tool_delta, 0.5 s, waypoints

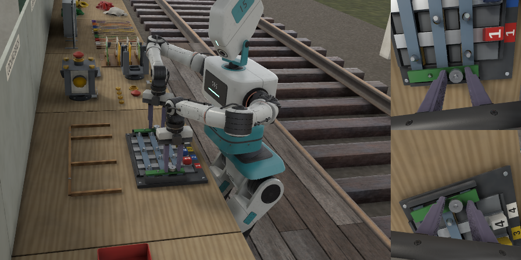R -112 893 1810, -1 100 0, 97 1 -22, 46. L -26 892 1463, -1 100 0, 95 1 31, 38. Base. Camera 953, 3 44 90, 100 -7 0

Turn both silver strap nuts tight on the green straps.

R501501501499499362492 L500500500500500370500 B500500500
